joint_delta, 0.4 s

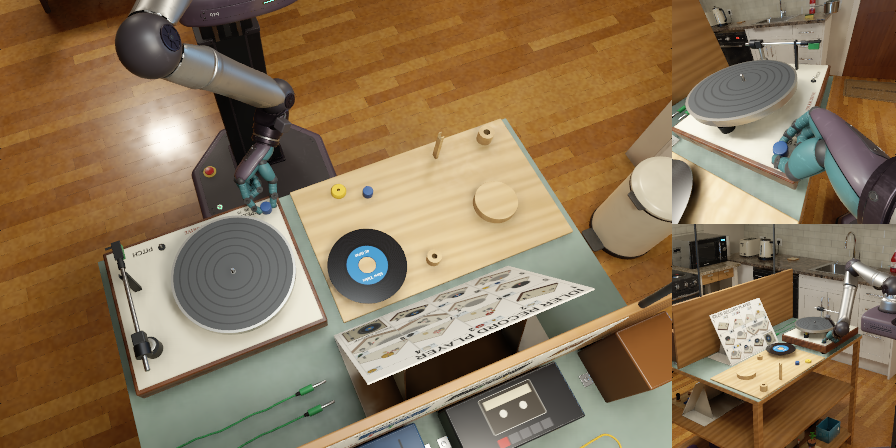R joints 26 85 29 118 28 -86 39, 480 -48 76, 68 10 -73, 14 -99 0, 8, tips 17 31 124, 16 64 125, 7 45 63, -10 43 56, -22 42 51. Torso joints 907. Base. Camera 1055 -77 1161, -40 13 -91, 33 94 0

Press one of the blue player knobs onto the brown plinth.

R502496502506499497501492t503531486i505469486m500500499r500500500l500500500 T501
